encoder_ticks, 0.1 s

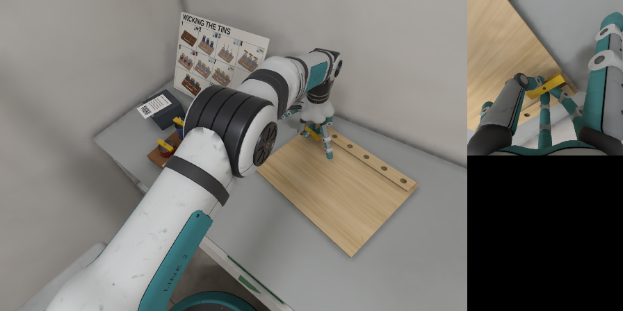R joints -12 71 45 0 62 22, 785 152 44, 4 1 -100, 98 -18 4, 16, tips 0 -16 147, 109 -35 133, 10 13 146, -10 13 147, -106 -34 135. Torso joints 712. Base. Camera 269 -102 672, 36 49 -80, 69 -71 -12
1914,2855,2556,2047,2754,2299,16,0,-16,147,109,-35,133,10,13,146,-10,13,147,-106,-34,135,712,0,0,2048

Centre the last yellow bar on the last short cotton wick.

1894,2751,2717,2046,2697,2302,1,0,-13,146,108,-35,134,9,12,145,-9,11,146,-105,-34,136,712,0,0,2048
